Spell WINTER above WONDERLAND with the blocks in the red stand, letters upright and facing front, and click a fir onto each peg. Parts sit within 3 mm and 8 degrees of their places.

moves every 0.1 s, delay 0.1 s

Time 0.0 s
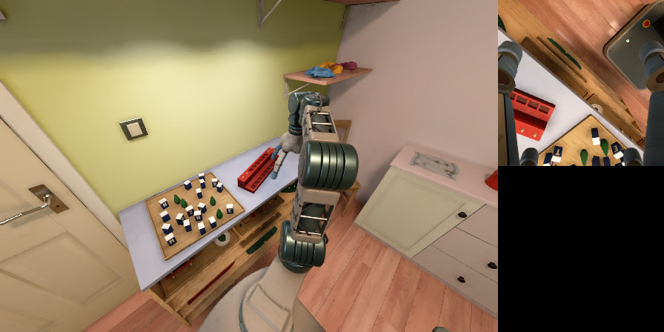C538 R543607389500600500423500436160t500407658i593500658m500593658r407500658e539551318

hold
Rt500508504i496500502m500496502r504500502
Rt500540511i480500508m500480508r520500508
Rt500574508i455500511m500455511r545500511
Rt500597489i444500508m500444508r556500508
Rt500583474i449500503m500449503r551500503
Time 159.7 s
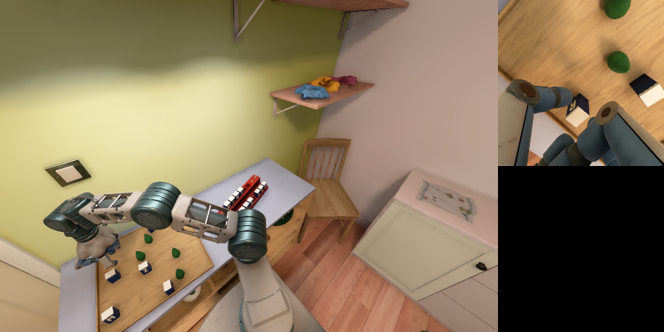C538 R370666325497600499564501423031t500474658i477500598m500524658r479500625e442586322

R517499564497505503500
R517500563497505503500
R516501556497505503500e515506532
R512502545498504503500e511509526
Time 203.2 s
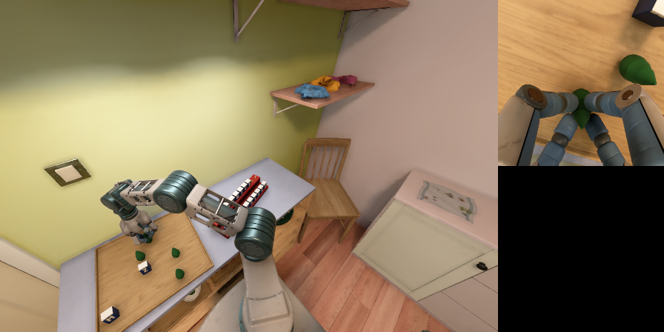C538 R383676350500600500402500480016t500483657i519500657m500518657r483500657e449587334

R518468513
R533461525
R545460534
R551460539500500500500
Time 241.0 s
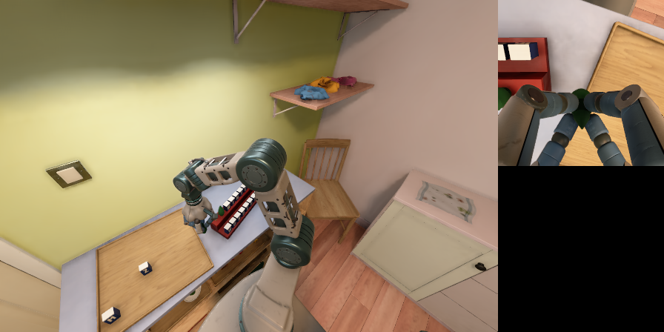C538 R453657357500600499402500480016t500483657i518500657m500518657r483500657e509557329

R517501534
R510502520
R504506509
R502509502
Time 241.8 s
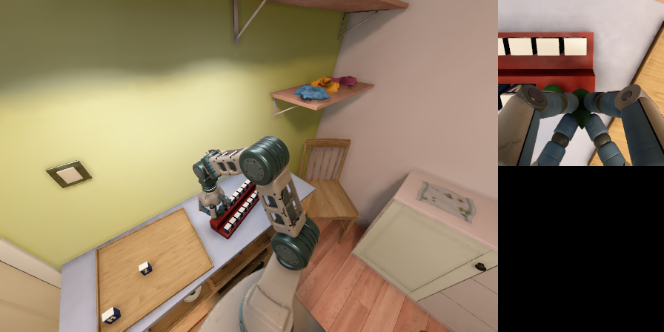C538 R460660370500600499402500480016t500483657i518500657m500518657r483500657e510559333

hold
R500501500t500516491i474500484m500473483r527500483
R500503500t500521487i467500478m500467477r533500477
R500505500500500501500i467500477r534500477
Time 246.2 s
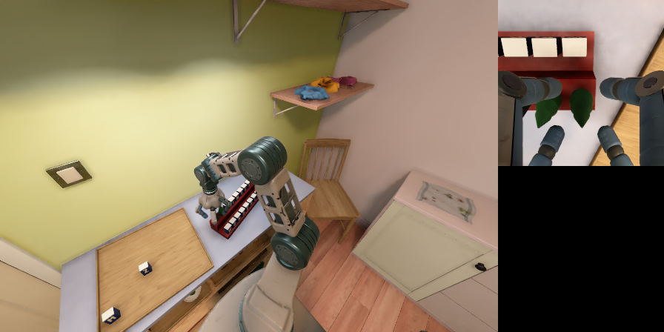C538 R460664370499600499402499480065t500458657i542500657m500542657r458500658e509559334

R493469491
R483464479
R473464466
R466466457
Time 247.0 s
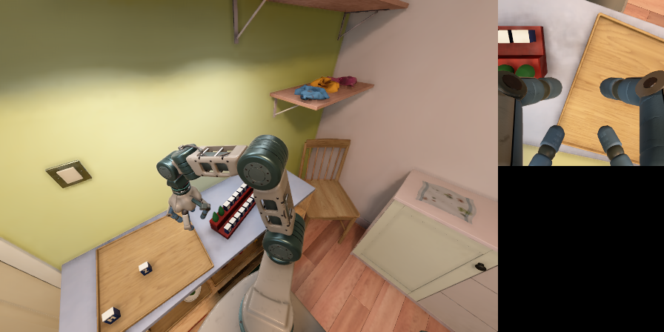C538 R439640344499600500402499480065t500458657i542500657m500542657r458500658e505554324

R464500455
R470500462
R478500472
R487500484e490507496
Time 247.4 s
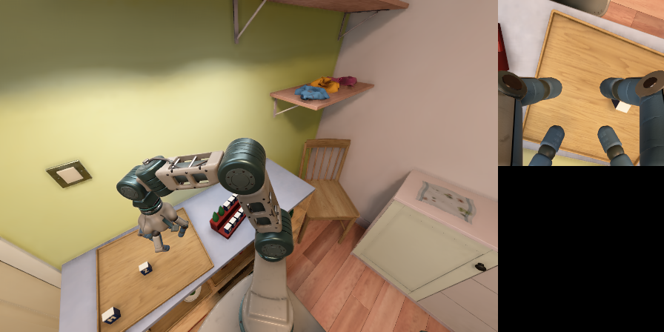C538 R426640328500600500402499480065t500458657i542500657m500542657r458500658e496555322

R494500493e496506498
R499500498e499501500
hold
hold
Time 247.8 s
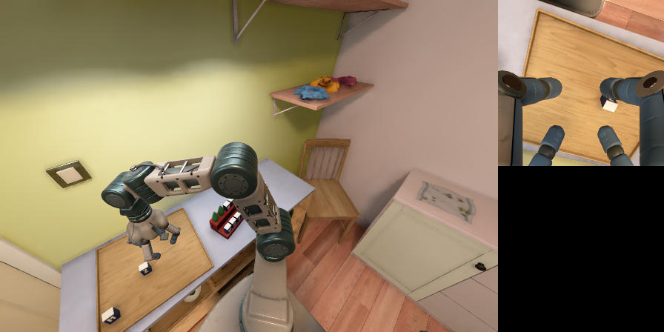C538 R423639323499600499402499480065t500458657i542500657m500542657r458500658e493556321

hold
hold
hold
hold
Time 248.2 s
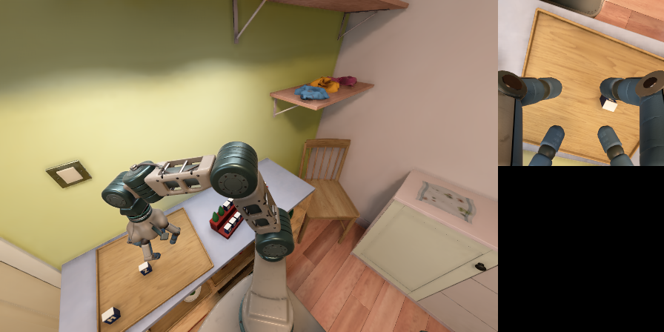C538 R423639323499600499402499480065t500458657i542500657m500542657r458500658e493556321

hold
hold
hold
hold
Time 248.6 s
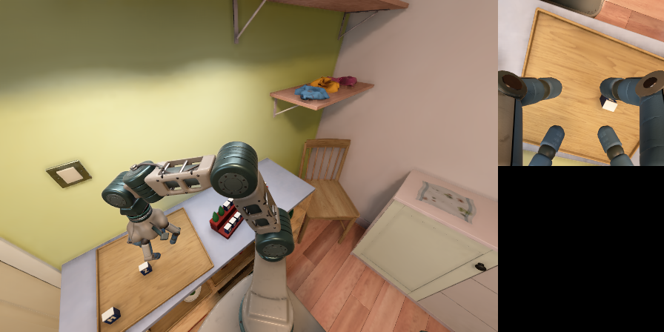C538 R423640323499600499402499480065t500458657i542500657m500542657r458500658e493556321

hold
hold
hold
hold
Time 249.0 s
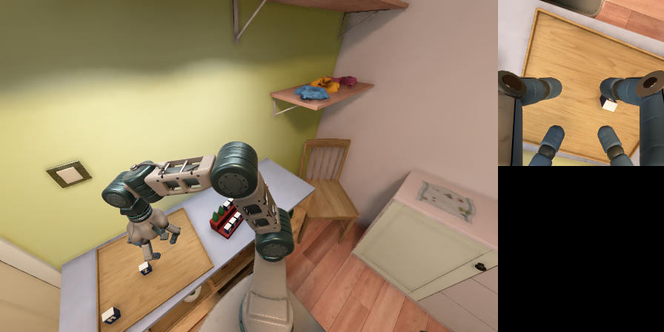C538 R423640323499600499402499480065t500458657i542500657m500542657r458500658e493556321

done
